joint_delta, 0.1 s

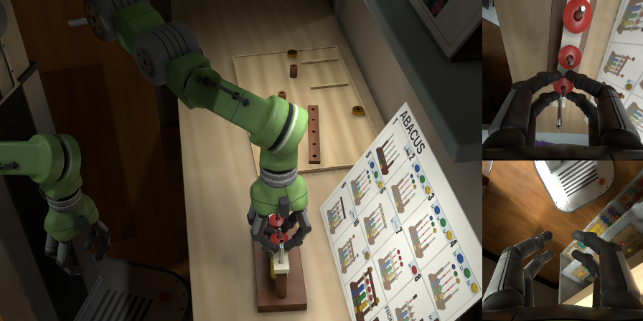R joints -8 -68 34 128 142 115 87, 169 -186 42, 0 0 -100, 46 89 0, 30, tips 18 -23 146, 18 23 147, -18 23 147, -18 -23 147. L joints -35 27 45 27 43 -124 -76, 537 -122 131, 0 0 -100, 89 45 0, 5, tips 19 11 145, 18 -10 145, -18 -10 144, -18 12 145. Torso joints 707. Base. Camera 721 -854 982, -24 71 -66, 96 29 -4

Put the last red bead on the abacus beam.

R500500500500500500501501t500499500i500501500m500501500r500499500 L500497503500501498501495t500493498i500511495m500509496r500489495 B500500500
